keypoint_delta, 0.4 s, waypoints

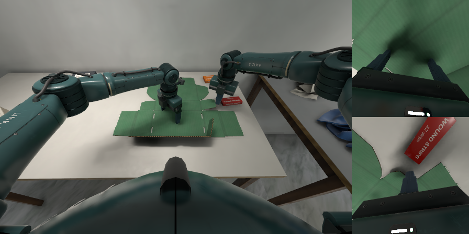R 208 441 490, 1 100 1, 86 0 -51, 0. L -27 460 424, 0 100 0, 64 0 -77, 99. Base. Head 0 49. Camera 475, 0 75 66, 100 0 0

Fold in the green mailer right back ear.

R457468501492499500492500500 L500514499502500495497500502 B500500500
